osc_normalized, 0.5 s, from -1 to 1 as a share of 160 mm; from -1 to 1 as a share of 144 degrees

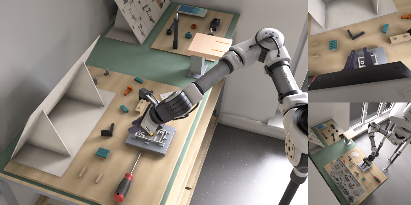R 730 -215 917, 64 -27 -72, -38 -92 0, 24. Base. Camera 678 620 1841, -2 -72 -70, -100 3 0

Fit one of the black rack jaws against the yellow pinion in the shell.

[0.361, -0.035, 0.006, -0.001, -0.012, 0.103, 0.57, 0.000, 0.000, 0.000]
